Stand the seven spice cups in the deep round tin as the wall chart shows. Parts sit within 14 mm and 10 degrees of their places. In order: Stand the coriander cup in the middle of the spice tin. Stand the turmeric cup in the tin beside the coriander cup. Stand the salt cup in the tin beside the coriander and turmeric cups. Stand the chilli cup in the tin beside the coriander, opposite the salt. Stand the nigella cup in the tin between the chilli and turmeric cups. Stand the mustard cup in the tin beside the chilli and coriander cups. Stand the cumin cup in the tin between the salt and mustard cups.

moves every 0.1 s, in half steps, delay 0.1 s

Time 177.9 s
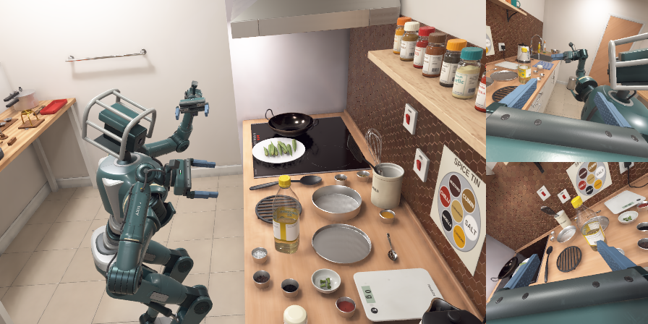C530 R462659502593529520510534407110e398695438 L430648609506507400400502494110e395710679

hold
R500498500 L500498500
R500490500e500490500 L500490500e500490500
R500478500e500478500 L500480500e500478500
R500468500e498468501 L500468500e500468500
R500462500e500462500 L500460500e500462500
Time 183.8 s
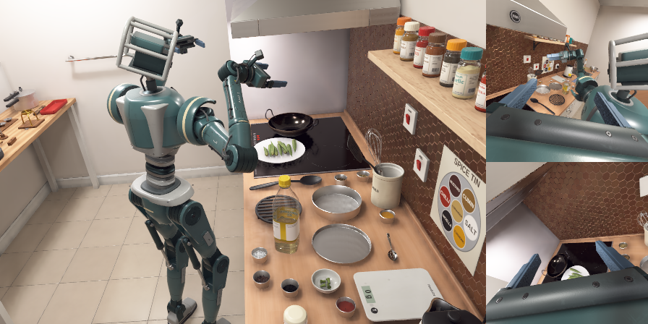C530 R520606588573530562551537422105e484640498 L432592665553507415415502447110e368654710

R603550526503512510494
R600558523500512512500e528486514
R596564521500514512494
R594570519498516512500
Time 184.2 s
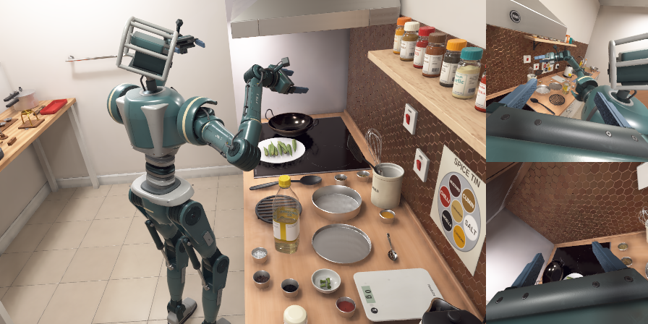C530 R542616593575534557542542420093e487637500 L432592665553507415415502447110e368654710

R590574518496516514494
R585580515494516513500
R581584513492518513496
R580588509490518513500
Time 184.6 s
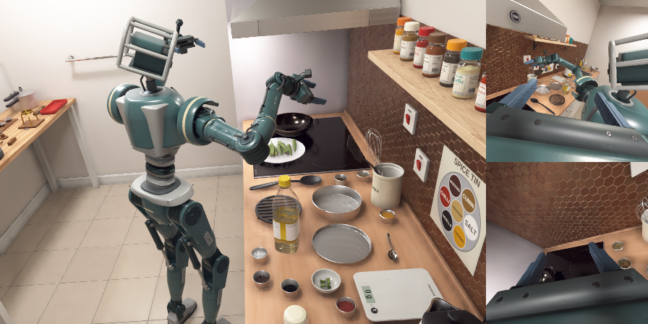C530 R561631597577543548528544415081e495634505 L432592665553507415415502447110e368654710

R576592506490518515496
R570594501488518513500
R565598499486520512500
R561600496484518512500
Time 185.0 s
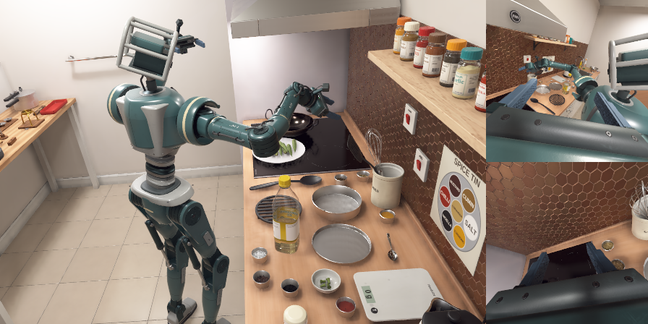C530 R578650598577554534513540409073e504633513 L432592665553507415415502447110e368654710

R558602492484518514497
R552604487482518512500
R547606482480518511500
R541608477478518511500
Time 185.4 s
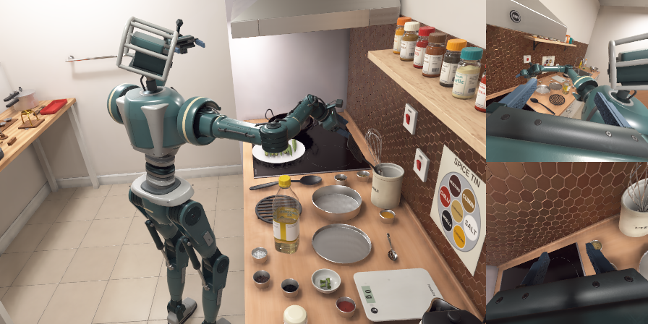C530 R590672596575564517497529404070e512636522 L432592665553507415415502447110e368654710

R538606475476516513500
R532606472476516513500
R526598471476514511500e525520552
R518576474481510508500e518514543
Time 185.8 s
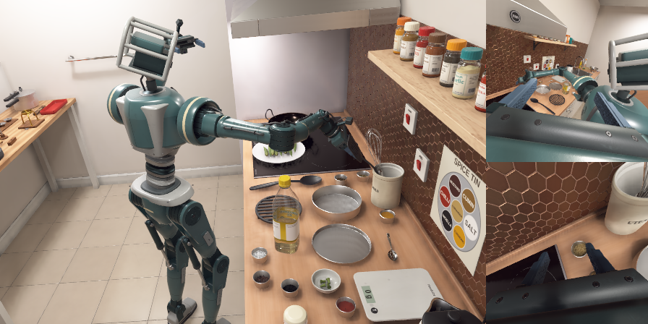C530 R599695591569572496482512402070e519642533 L432592665553507415415502447110e368654710

R511548481485508504500e510516530
R504530488e504514515
R503512496498502502500e501506506
hold
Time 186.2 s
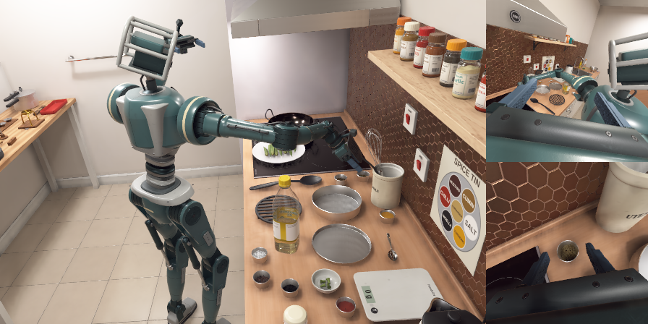C530 R601708587565574484476500403070e521645540 L432592665553507415415502447110e368654709

R498500500
hold
R500500500
R502502500500500500495
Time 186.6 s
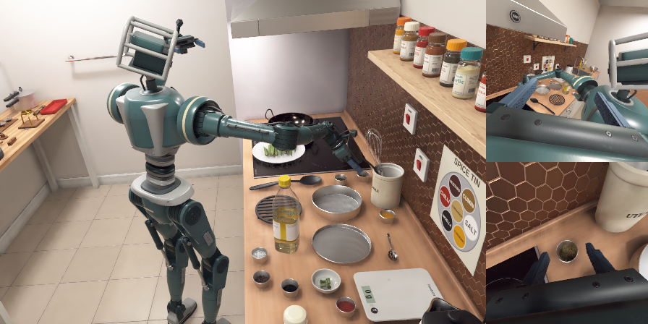C530 R601708586565574484476500403070e521645540 L432592665553507415415502447110e368654709

R510520501
R520538503500500500492
R520544501
R514538498
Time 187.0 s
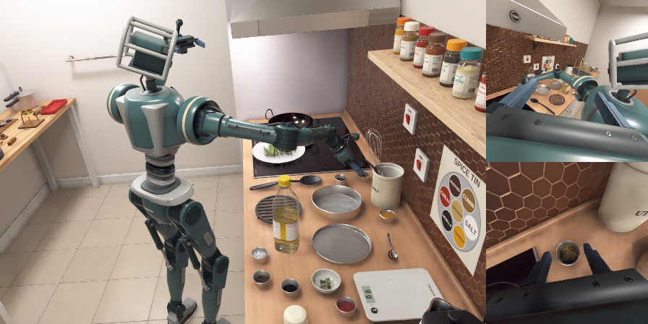C530 R604714587565574484476500403062e522647543 L432592665553507415415502447110e368654709

R508522499
hold
R500500500
R500500498500498500482
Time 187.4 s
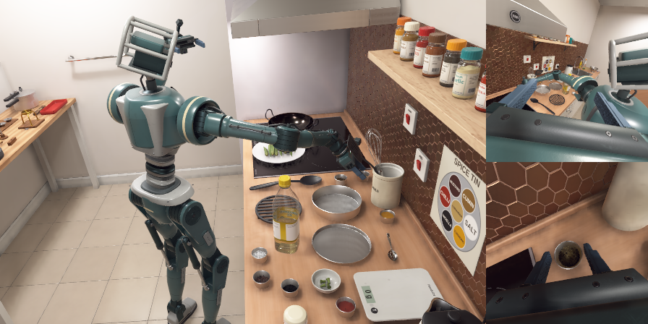C530 R606718586565574484476500403062e522649546 L432592665553507415415502447110e368654709

hold
R500500500500500500500
hold
hold
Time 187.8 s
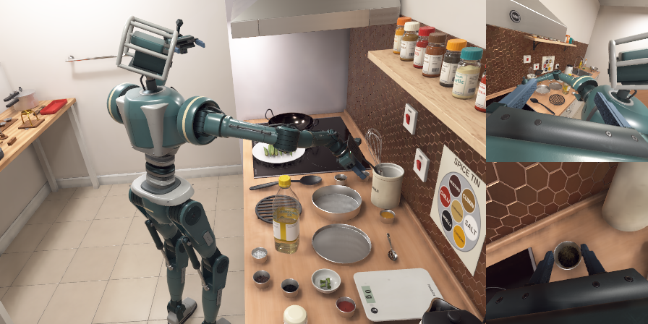C530 R606718586565574484476500403052e522649545 L432592665553507415415502447110e368654709

hold
hold
R500474500500500500490
R496450497500502500500
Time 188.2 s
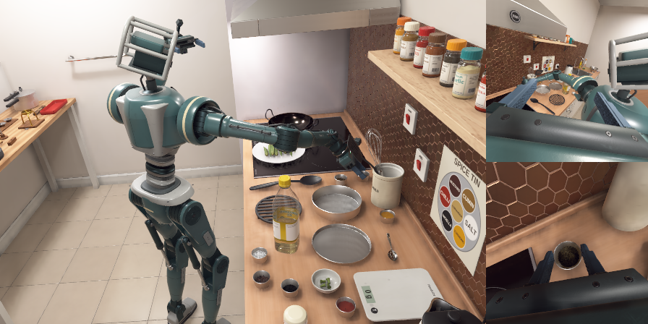C530 R606717586565574484476500403052e522649545 L432592665553507415415502447110e368654709

R482440481500506500500
R464448465500510500500
R441466442500516500500
R423486425502520500500
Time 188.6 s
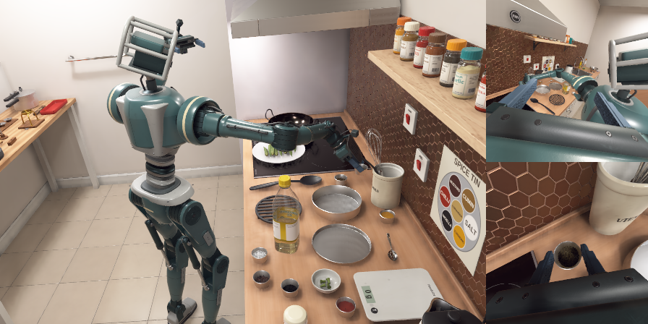C530 R600706581564574481471500404052e521644538 L432592665553507415415502447110e368654709

R417496414500522500500
R419498412500520502500
R423498413500508502500e449462427
R427500412500496502500e434460421
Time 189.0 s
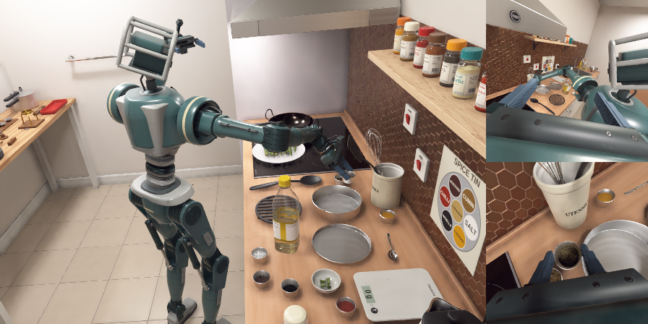C530 R583704564561574472458500409052e513637523 L432592665553507415415502447110e368654709

R433502412502482500500
R442506422502472502500
R454508439500474502500
R471508460500482502500
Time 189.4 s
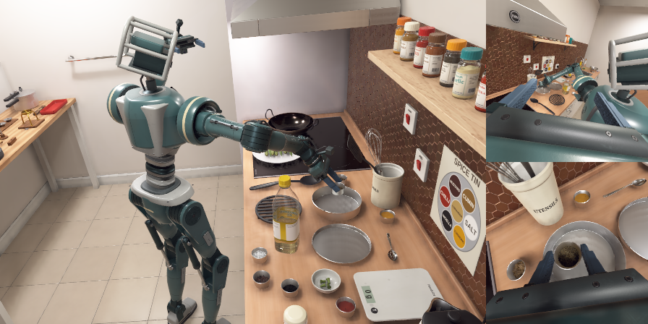C530 R570704546564574482472500404052e497627507 L432592664553507415415502447110e368654709

R487506478
R495504489500496500500
hold
hold
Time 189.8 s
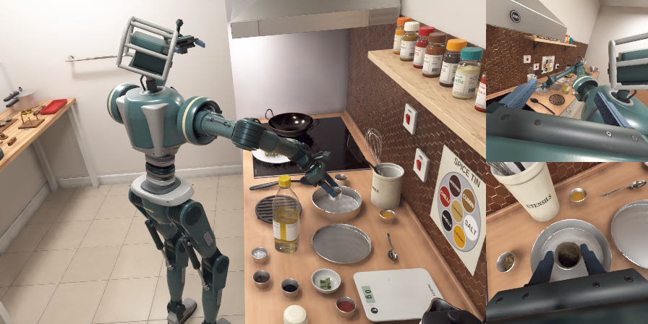C530 R567705542565574486478500402052e491623504 L432592665553507415415502447110e368654709

hold
hold
hold
R508514499
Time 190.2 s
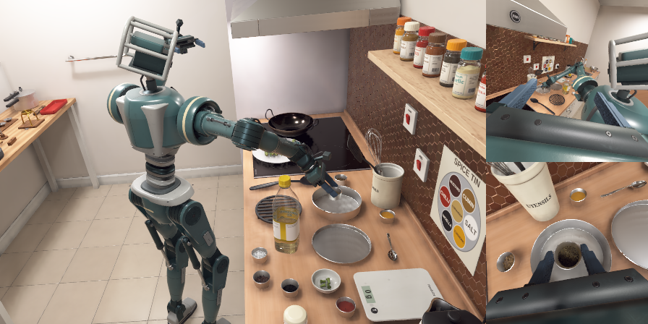C530 R567705542565574486478500402052e491623504 L432592665553507415415502447110e368654709

R514528500
R512542500
R504544501e519522511
R498536500
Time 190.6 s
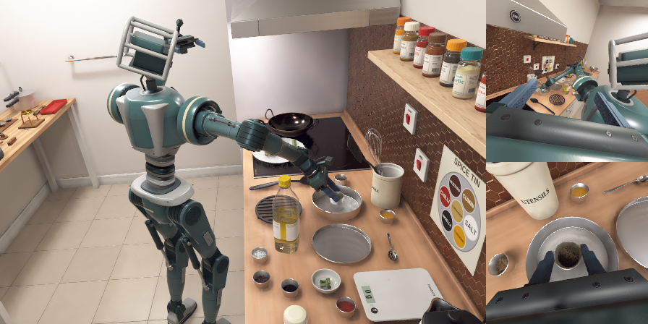C530 R569712542565575486478500402052e494625506 L432592665553507415415502447110e368654709

R498524500
R500512500
hold
hold
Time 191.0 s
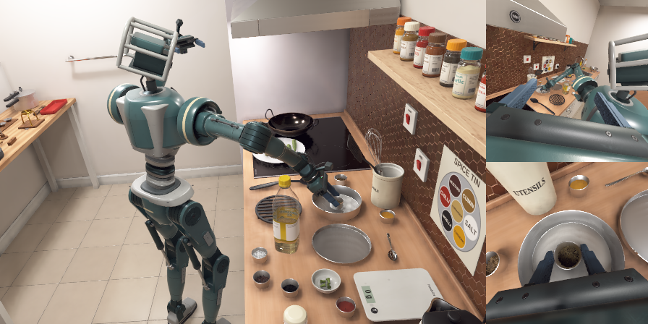C530 R569716542565574485478500402052e496627507 L432592665553507415415502447110e368654710

hold
hold
R500502502500500500510
R500502502500500500504
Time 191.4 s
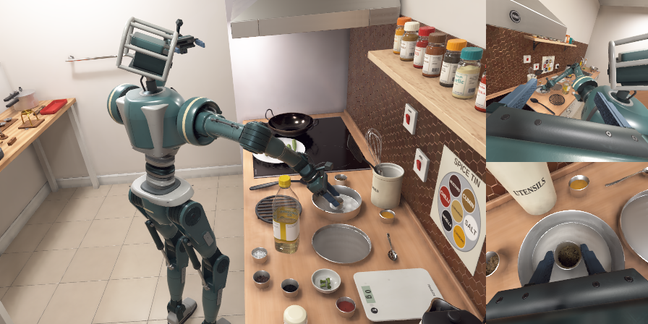C530 R569716542565574485478500402052e496627507 L432592665553507415415502447110e368654710

hold
hold
R500488500
R498466500
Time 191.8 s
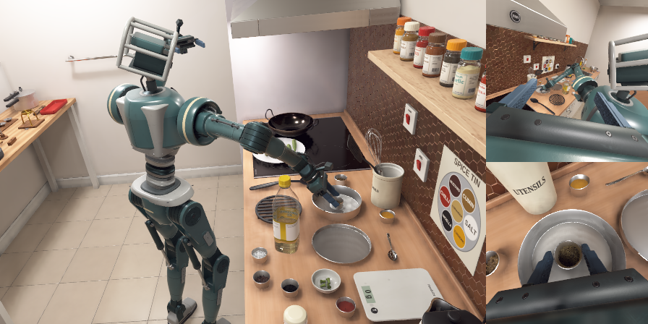C530 R569716542565574485478500402056e497628507 L432592665553507415415502447110e368654710

R502452498498492498504
R517454496499478492500
R533470494499468490509
R545490492499462490500
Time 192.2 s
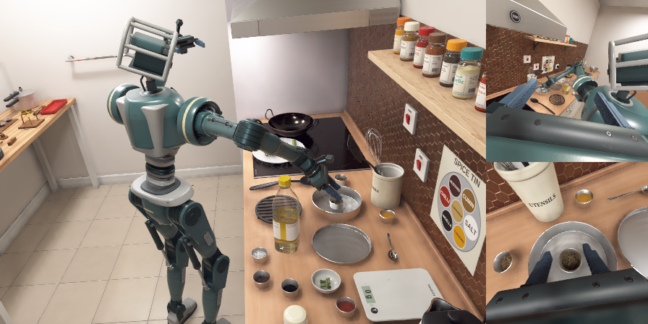C530 R571707542569572492488500401064e492624504 L432592665553507415415502447110e368654710

R549502492501460492500e498502498
R545506492501460496500e506502503
R541502493500462498500
R535500493500462500500
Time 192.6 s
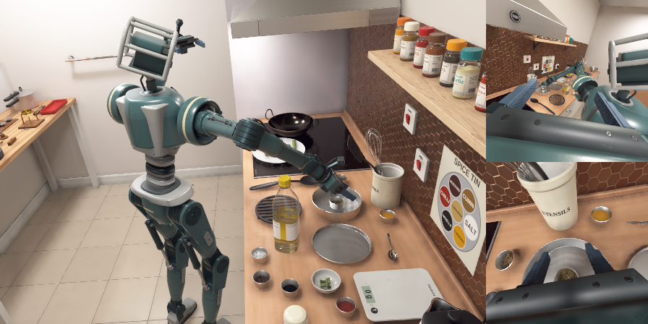C530 R581707540572568512517500401068e491623504 L432592664553507415415502447110e368654710

R536500489500460500503
R536502487500460502500
R539502477499462506500
R545502462497466510500
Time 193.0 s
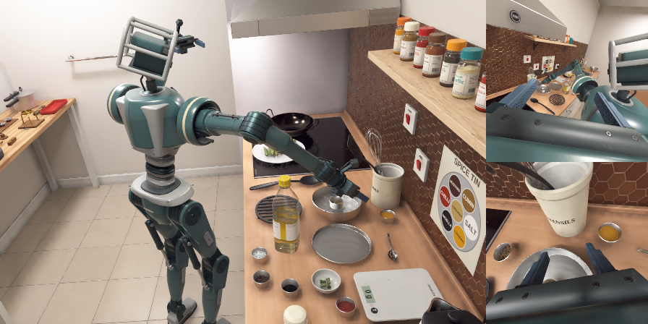C530 R589707538565569532545500411071e497620509 L432592665553507415415502447110e368654710

R550500446494480513500
R549502438490506515500
R543502437490526515500
R533500448492534513500
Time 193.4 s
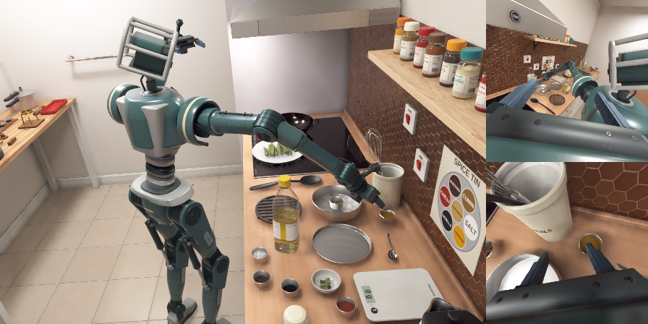C530 R600707527555577533551500414071e507623518 L432592664553507415415502447110e368654710

R526498459494532511500
R520498470495526507500
R515500480497516504500
R510500487
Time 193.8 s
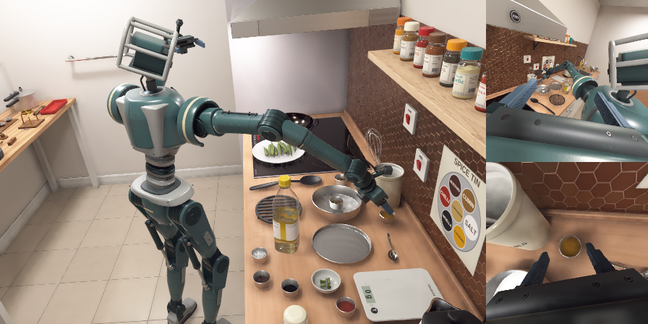C530 R605707519554582519532500405071e511625523 L432592665553507415415502447110e368654710

R505500493
hold
hold
R513518508500500500495
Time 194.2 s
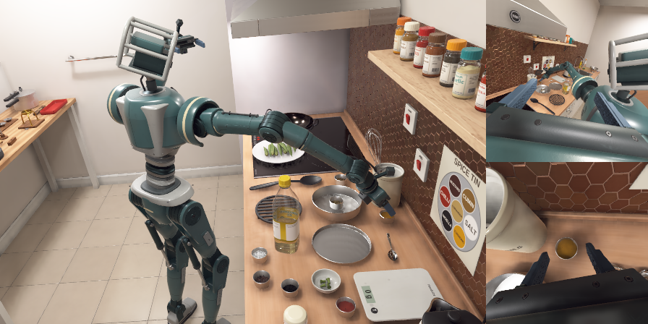C530 R606707518555582518531500405071e512627523 L432592665553507415415502447110e368654710

R524538513500500500491
R525548511
R517540506
R510524503
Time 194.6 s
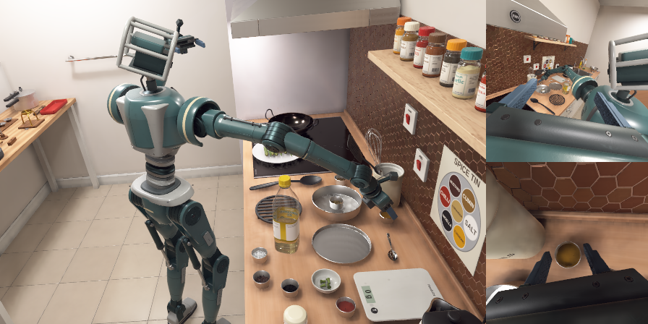C530 R610715520554582518531500405062e513637524 L432592665553507415415502447110e368654710

hold
hold
R500500500500500500482
hold
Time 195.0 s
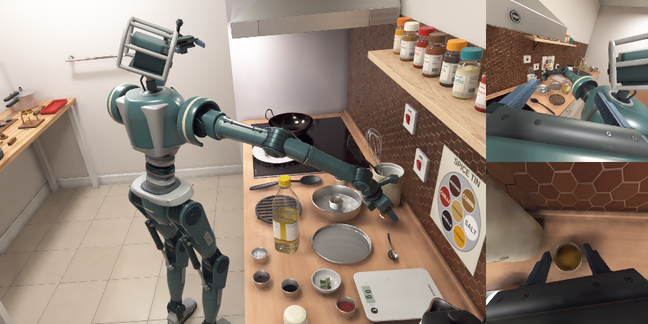C530 R611717520555582518531500405062e514642525 L432592665553507415415502447110e368654710

hold
hold
hold
hold
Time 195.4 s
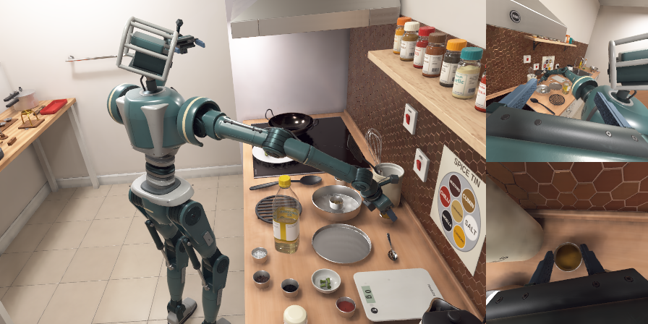C530 R611717520555582518531500405051e514642525 L432592665553507415415502447110e368654710

R500498500500500500490
hold
R500482498
R500464498
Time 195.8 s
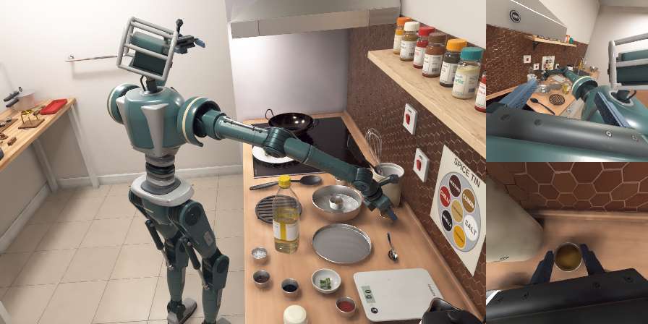C530 R611717520554582518531500405051e514642525 L432592665553507415415502447110e368654710

R496448499500490500500
R487444506500478500500
R468452516500468500500
R441466522500466500500
